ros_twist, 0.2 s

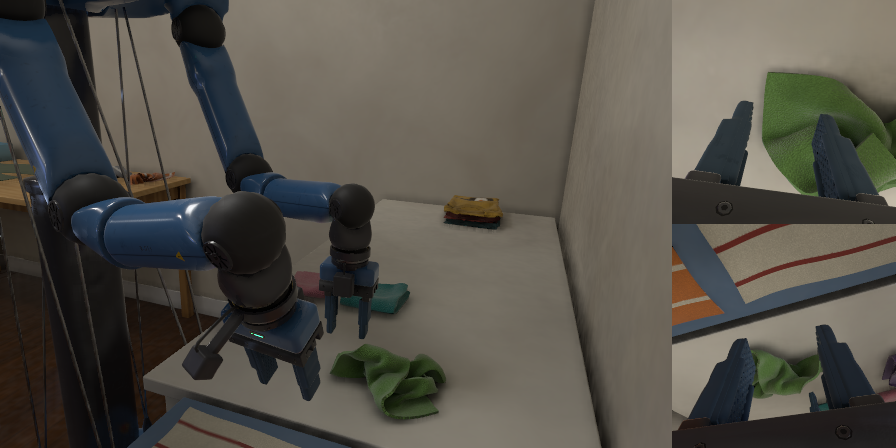R 607 -266 952, -3 39 -92, -100 1 4, 50. L 560 12 874, 0 0 -100, 99 16 0, 48. Base. Camera 866 -692 1287, -41 87 -28, 90 43 2

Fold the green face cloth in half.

right_twist: {linear: {x: 0.000, y: 0.000, z: 0.000}, angular: {x: 0.00, y: 0.00, z: 0.00}}
right_gripper: {position: 0.050}
left_twist: {linear: {x: 0.036, y: 0.007, z: -0.135}, angular: {x: -0.02, y: -0.03, z: 0.06}}
left_gripper: {position: 0.048}
cmd_vel: {linear: {x: 0.000, y: 0.000}, angular: {z: 0.00}}
